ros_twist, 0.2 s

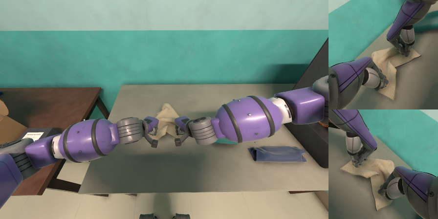R 432 -74 30, 1 0 -100, 95 30 1, 0, tips 13 49 123, 22 48 125, 4 51 125, -13 47 122. L 429 53 31, 1 0 -100, -93 36 -1, 0, tips 13 -47 124, 22 -49 125, 2 -46 125, -13 -47 122. Base. Head 0 49. Camera 162 0 519, 66 0 -75, 0 -100 0

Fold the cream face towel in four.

right_twist: {linear: {x: 0.004, y: -0.011, z: 0.073}, angular: {x: 0.00, y: 0.00, z: 0.08}}
right_gripper: {position: 0.000}
right_thumb: {thumb_x: 0.000, thumb_y: 0.000, thumb_z: 0.000}
right_index: {index_x: 0.000, index_y: 0.000, index_z: 0.000}
right_middle: {middle_x: 0.000, middle_y: 0.000, middle_z: 0.000}
right_ring: {ring_x: 0.000, ring_y: 0.000, ring_z: 0.000}
left_twist: {linear: {x: 0.016, y: 0.018, z: 0.071}, angular: {x: -0.01, y: 0.00, z: 0.15}}
left_gripper: {position: 0.000}
left_thumb: {thumb_x: -0.005, thumb_y: 0.004, thumb_z: 0.004}
left_index: {index_x: 0.000, index_y: 0.000, index_z: 0.000}
left_middle: {middle_x: 0.000, middle_y: 0.000, middle_z: 0.000}
left_ring: {ring_x: 0.000, ring_y: 0.000, ring_z: 0.000}
cmd_vel: {linear: {x: 0.000, y: 0.000}, angular: {z: 0.00}}
head: {pan: 0.00, tilt: 0.00}
